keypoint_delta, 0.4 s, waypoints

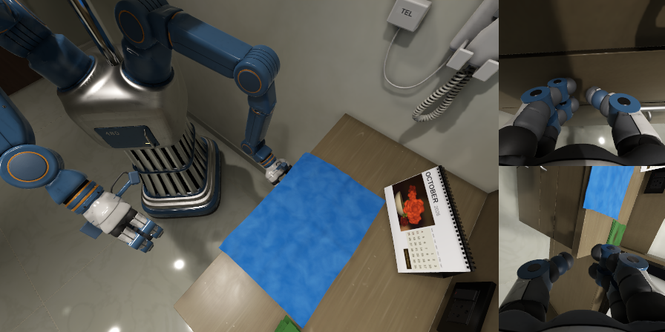R -220 469 97, 64 68 -36, 59 -73 -34, 20, tips 0 -22 116, 15 21 117, -15 20 117. L 144 805 348, 66 47 -59, -66 0 -75, 9, tips 0 16 116, 15 -16 118, -15 -15 118. Camera 1420, -2 88 48, 100 2 0

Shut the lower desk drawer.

R501501500497503501503497498t500500500i500501500m500500500 L465459536472520488509520529t500515500i501486499m500485500
